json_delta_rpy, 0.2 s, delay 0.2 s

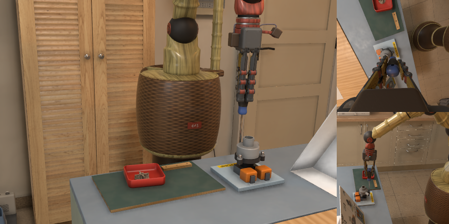R 636 -45 239, -1 0 -100, -98 19 1, 30. Base. Camera 1520 -568 445, -91 32 -26, 32 95 2

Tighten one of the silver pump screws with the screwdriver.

{"arm": {"position": {"x": 0.0, "y": 1.4, "z": -0.2}, "rotation": {"roll": -0.1, "pitch": 0.1, "yaw": -24.6}, "grip": 0.16}}
